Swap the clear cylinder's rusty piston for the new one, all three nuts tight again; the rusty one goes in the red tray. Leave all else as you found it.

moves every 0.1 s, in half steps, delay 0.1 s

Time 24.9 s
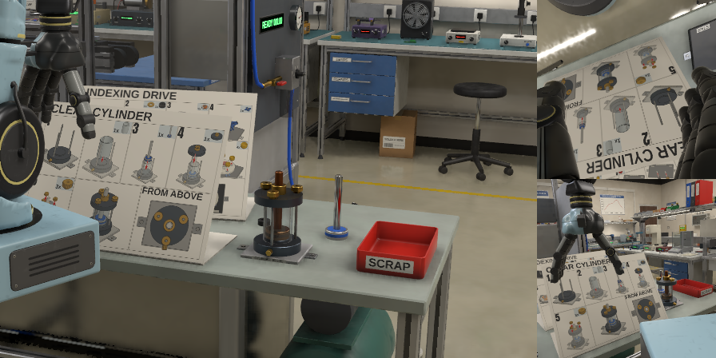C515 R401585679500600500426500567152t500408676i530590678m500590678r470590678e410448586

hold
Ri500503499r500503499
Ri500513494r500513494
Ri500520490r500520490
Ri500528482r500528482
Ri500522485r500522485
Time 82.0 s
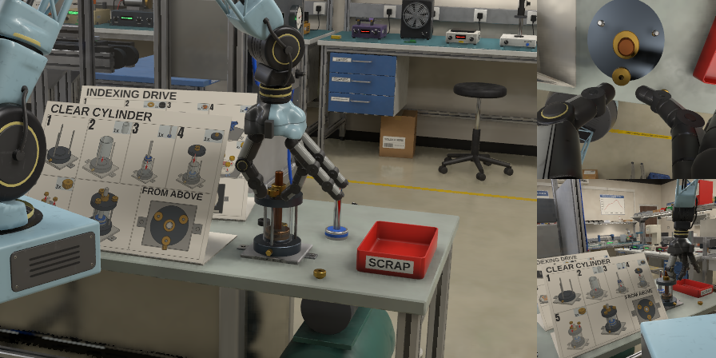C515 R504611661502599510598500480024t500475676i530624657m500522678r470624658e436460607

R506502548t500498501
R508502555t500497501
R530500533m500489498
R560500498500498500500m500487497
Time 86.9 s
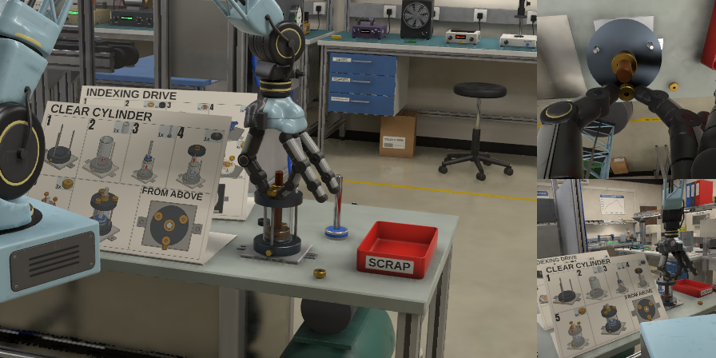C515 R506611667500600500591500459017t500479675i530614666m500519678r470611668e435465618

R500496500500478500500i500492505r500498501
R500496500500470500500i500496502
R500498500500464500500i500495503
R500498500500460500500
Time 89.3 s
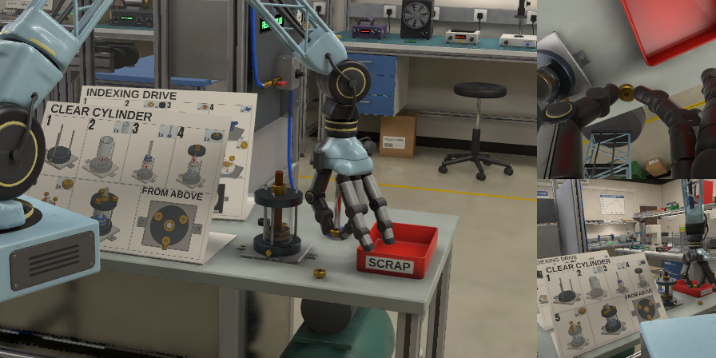C515 R536628652499600499567500426016t500479675i530600674m500519678r470602674e455479625

R501574498501524498500
R501554498501516498500
R500532500
hold
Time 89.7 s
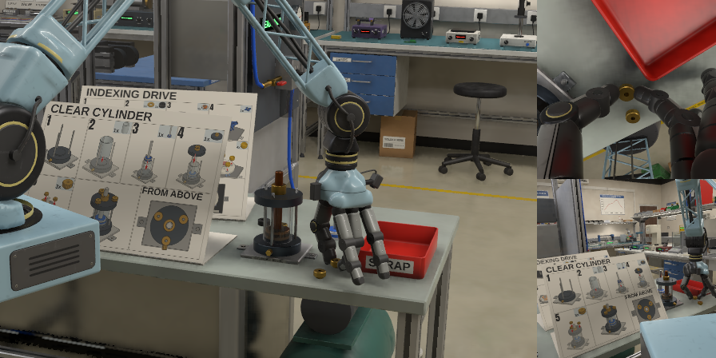C515 R537642652500600500555500416016t500479675i530600674m500519678r470602674e461488631

hold
R499502502
hold
Rt500510496m500484494r500505497
Rt500503499m500494498r500502499
R499500502t500499500m500501500r500501500
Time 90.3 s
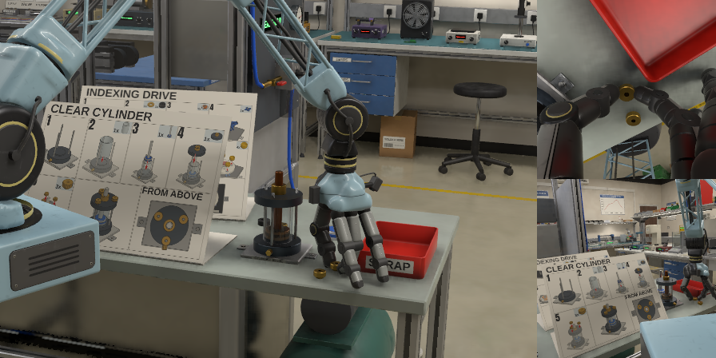C515 R537643651500600500554500416016t500479675i530600674m500519678r470602674e461488632

hold
R500500500t500499500m500501500
Rt500499500r500499501
Rt500497500i500504497m500504500r500503498
Rt500492500i500511493m500508500r500510494
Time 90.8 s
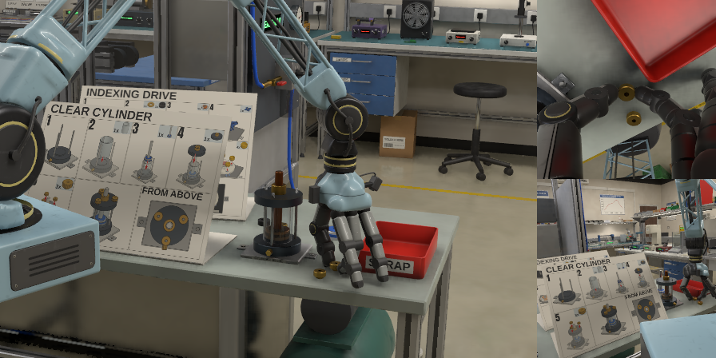C515 R536642652500600500555500416020t500477675i530600674m500521678r470603674e461488632

R500498500t500489500i500515490m500511500r500513491
R500482500t500488500i500516489m500510500r500518487
R498462499t500494500i500514490m500505500
R496436499t500499500i500510492m500500499r500507494
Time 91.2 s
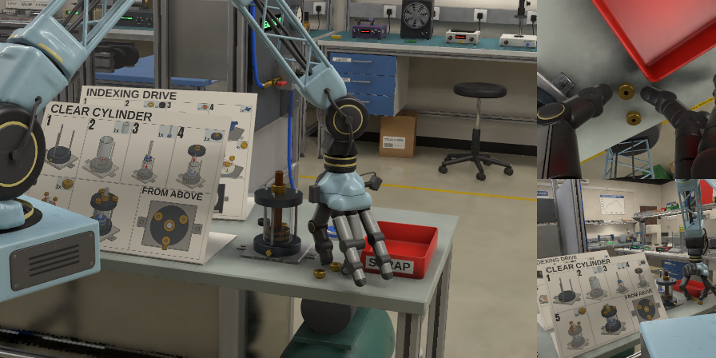C515 R536642652500600500555500416039t500468676i530614666m500530678r470613667e461488631

R490418500t500502500i500506495m500498500r500505495
R479404504500494500500t500503500i500503497m500498500r500505495
R468400505499486502500
R453404509499476502500i500501499
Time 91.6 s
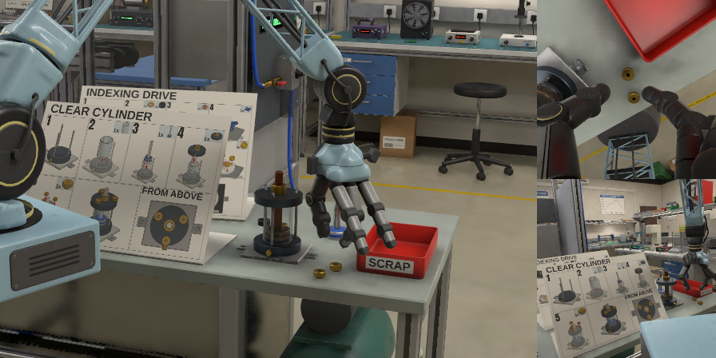C515 R534626652501600501556500417040t500467676i530623658m500531678r470621660e453479627

R440414514499468502500
R430428519499464502500
R425442525499462502500
R421456532499462502500r500501500
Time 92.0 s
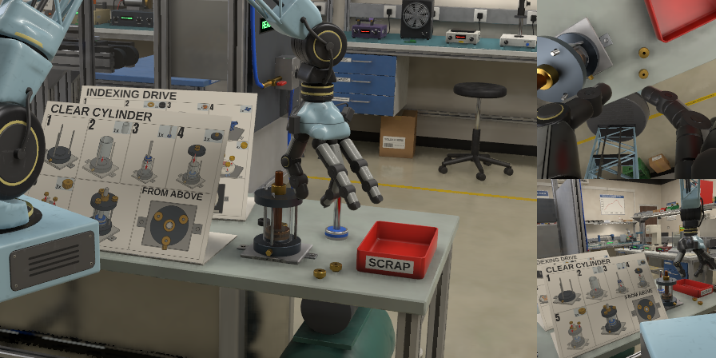C515 R525610654500600501569500427038t500468675i530625657m500530678r470624657e441467618

R424464542499462502500
R435472553499466502500
R454482565499468502500
R483498568500474500500
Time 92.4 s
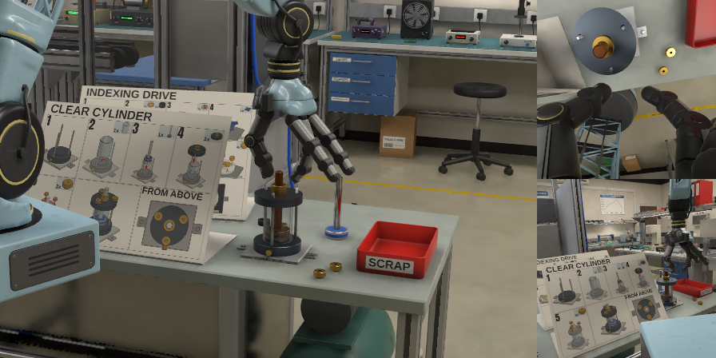C515 R508601662500600500587500450038t500468675i530625657m500530678r470625657e431461612

R505514562500478500500
R517536544500482500500
R517552526502484501500
R510552510502490501500
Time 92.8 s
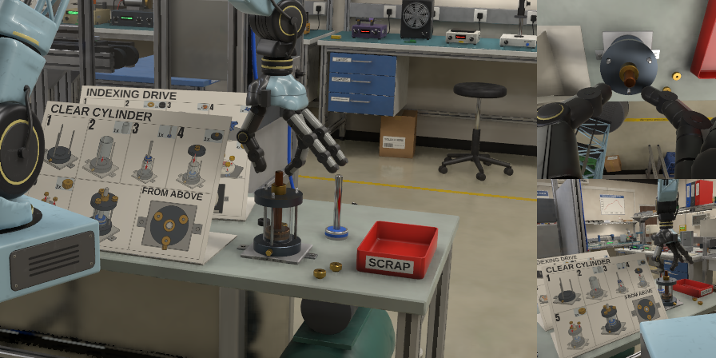C515 R507603674501600500594499466038t500468675i530625657m500530678r470625657e433465618

R505540504
R500520500
hold
hold
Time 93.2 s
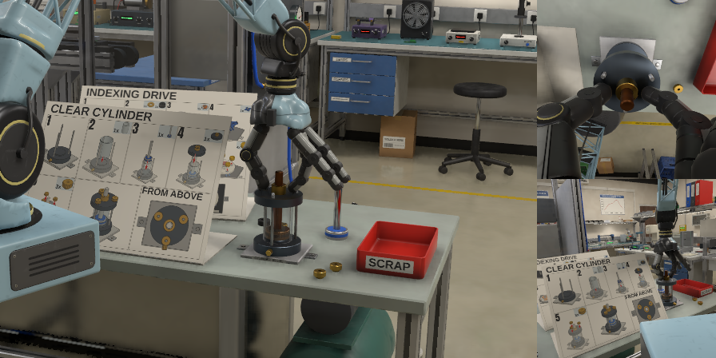C515 R508611676500600500595500470038t500468675i530625657m500530678r470625657e437469622

hold
Rt500503500m500497500
Rt500504500m500495500
hold
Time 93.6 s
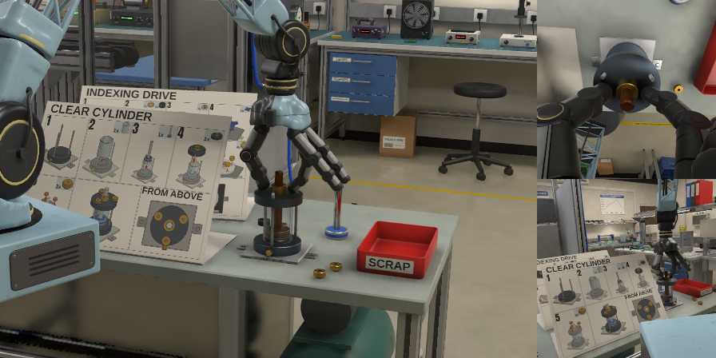C515 R508611676500600500595500470037t500469675i530625657m500530678r470625657e437469622

Rt500504500m500495500
Rt500504500m500495500
Rt500504500m500499500
Rt500501501m500501500
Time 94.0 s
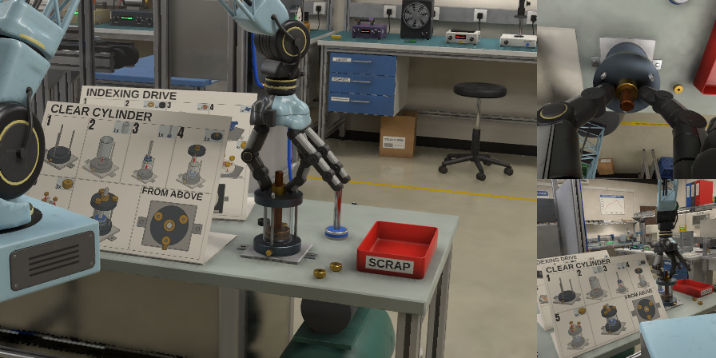C515 R508611675500600500595500470027t500474676i530625657m500524678r470625657e437469622

Rt500504499i500498502m500492497r500498501
Rt500509497i500493506m500482494r500495505
Rt500513495m500476491r500493506
R500490500i500492506m500478492r500492506
R500472500t500514495i500492506m500478492r500492506
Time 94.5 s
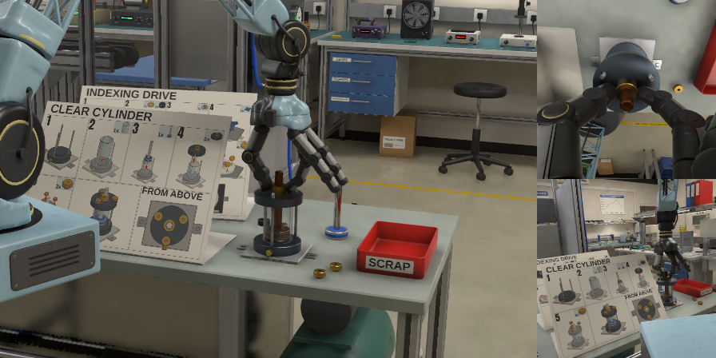C515 R508611675500600500595500470024t500475675i530619662m500523677r470620661e437469622

R500450500i500492506r500492506
R500432500i500492505r500492505
R500420500i500492505r500492505e473476473
R500414500i500492505r500492505
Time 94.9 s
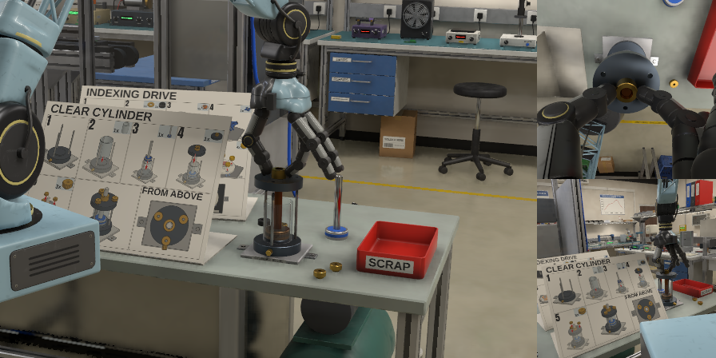C515 R508601676500600500595500470024t500475675i530609669m500522678r470609669e435466619

R502412507i500492505r500492505
R506412518i500492505r500492505
R514428534
R521456554
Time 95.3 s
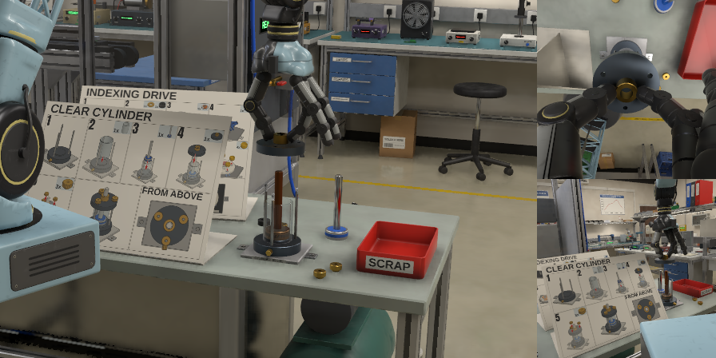C515 R509584678500600501595500470024t500475675i530600674m500522678r470600674e430461613

R532492573
R542522586
R548542591
R550552592
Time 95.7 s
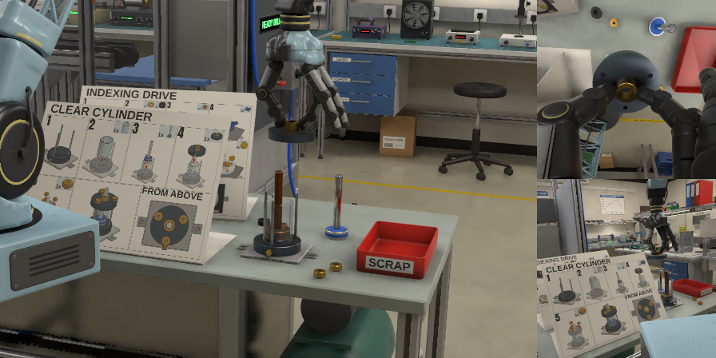C515 R515582690500600500595500470024t500475675i530598675m500522678r470598675e434468622

R548558588
R549562584
R550568579
R549574574
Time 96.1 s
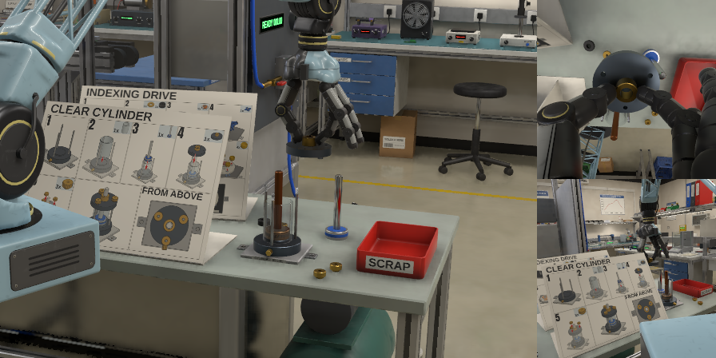C515 R525596711499600499595500470024t500475675i530598675m500522678r470598675e445483637

R545582566
R540590556
R533600546
R525606533
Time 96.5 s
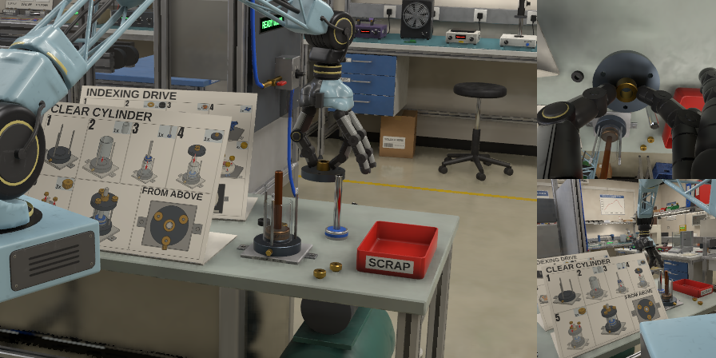C515 R534613724499600499595500470024t500475675i530598675m500522678r470598675e455502648

R517602521
R509588512
R506566505
R502544501
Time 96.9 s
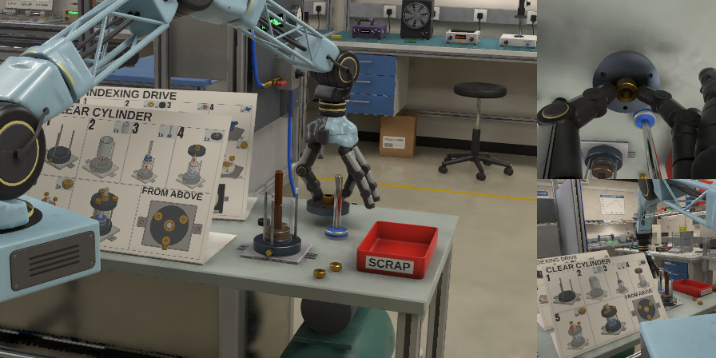C515 R537631728499600499595500470024t500475675i530598676m500522678r470598675e461517654

R501524498
R498510499
hold
hold
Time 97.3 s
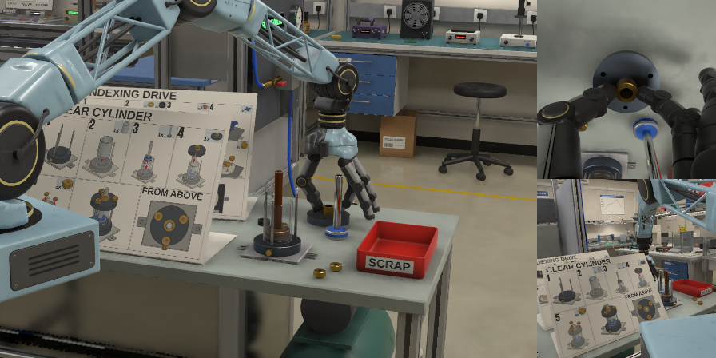C515 R537637728500600500595500470024t500475675i530598676m500522678r470598675e462520655

Rt500507498m500489497
Rt500499500m500499500
Rm500501500
Rt500499500
Rm500501500
Rt500499500
Rt500496500m500504500
R502496501t500495500
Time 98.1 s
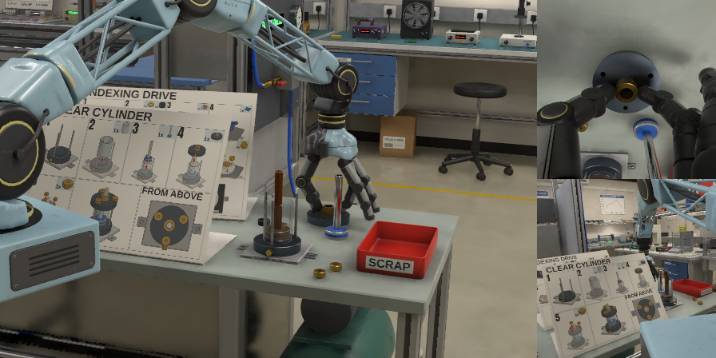C515 R537637728500600500595500470028t500473676i530598676m500525678r470598675e462520655

R502482501t500495500
R500464497t500498500i500509495r500509495
R496438492500498500500i500515491m500501500r500515491
R490418484500494500500i500519487r500515490
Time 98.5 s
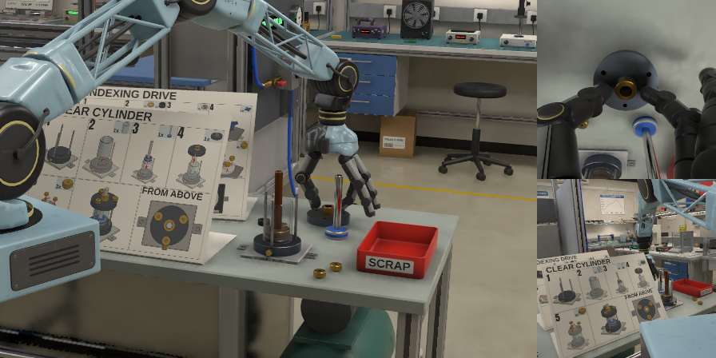C515 R537634728500600500595500470036t500468676i530599675m500528678r470600675e461518654

R477410467500492500500i500517488r500513491
R468414447500490500500i500512491r500512491e457410464
R457424431497490500500i500508493r500510492e452404457
R452434422497488500500r500507494e453406450
